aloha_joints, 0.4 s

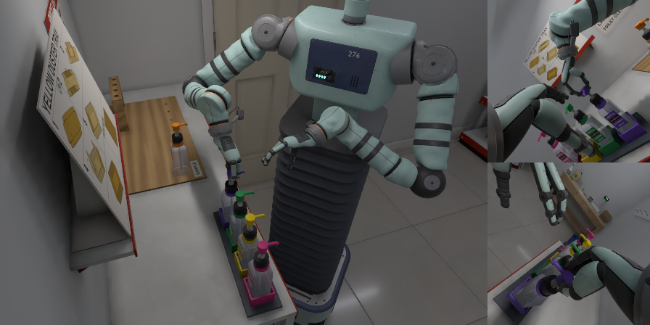R joints 26 47 -23 122 86 -92 26, 405 -168 210, 2 -2 -100, 62 78 0, 14, tips 12 25 104, 18 52 105, 4 52 105. L joints 33 23 -69 133 7 -89 81, 323 -66 227, 47 -29 -83, -67 49 -55, 81, tips 13 10 103, 18 -89 104, 4 -90 105. Torso joints 401. Base. Camera 1042 192 879, -68 -34 -65, -46 89 1
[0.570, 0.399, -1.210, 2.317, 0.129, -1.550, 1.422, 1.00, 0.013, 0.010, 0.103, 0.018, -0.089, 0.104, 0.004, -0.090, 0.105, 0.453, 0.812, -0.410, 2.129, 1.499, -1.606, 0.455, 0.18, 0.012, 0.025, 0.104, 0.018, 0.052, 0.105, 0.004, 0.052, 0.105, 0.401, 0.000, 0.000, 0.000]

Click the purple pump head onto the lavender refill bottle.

[0.570, 0.399, -1.210, 2.317, 0.129, -1.550, 1.422, 1.00, 0.013, 0.010, 0.103, 0.017, -0.088, 0.105, 0.004, -0.089, 0.105, 0.453, 0.812, -0.409, 2.129, 1.499, -1.607, 0.457, 0.25, 0.011, 0.021, 0.104, 0.018, 0.055, 0.105, 0.003, 0.055, 0.105, 0.401, 0.000, 0.000, 0.000]
